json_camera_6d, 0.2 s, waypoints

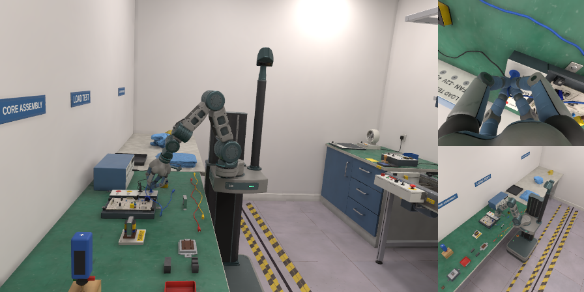R -345 199 1656, -47 81 36, -39 18 -90, 0, tips 0 -12 156, 11 0 155, 0 7 159, -9 0 159. Base. Camera 607, 6 -98 -18
{"arm": {"position": [-0.345, 0.199, 1.656], "rotation": [0.793, 0.562, -0.234, -0.392, 0.178, -0.903], "gripper": 0.000, "thumb": [0.000, -0.012, 0.156], "index": [0.011, 0.000, 0.155], "middle": [0.000, 0.007, 0.159], "ring": [-0.009, 0.000, 0.159]}, "base": [0.000, 0.000, 0.000]}

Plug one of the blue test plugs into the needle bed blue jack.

{"arm": {"position": [-0.346, 0.198, 1.656], "rotation": [0.789, 0.570, -0.230, -0.393, 0.181, -0.902], "gripper": 0.000, "thumb": [0.000, 0.009, 0.143], "index": [-0.019, 0.000, 0.133], "middle": [0.000, -0.028, 0.129], "ring": [0.027, 0.000, 0.129]}, "base": [0.000, 0.000, 0.001]}
